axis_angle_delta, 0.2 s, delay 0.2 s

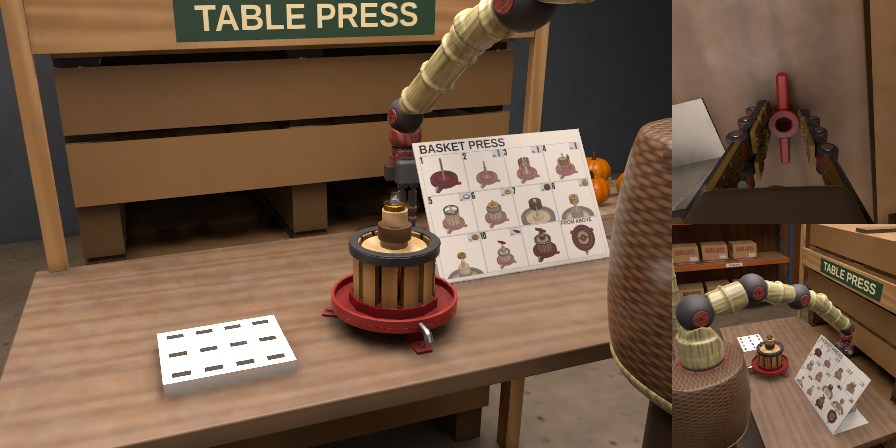R 801 133 26, 0 0 -100, 97 -23 0, 33. Base. Camera -473 778 526, 89 -33 -32, -35 -94 -2

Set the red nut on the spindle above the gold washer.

position: -0.3 1.1 2.4; gripper: 1.8
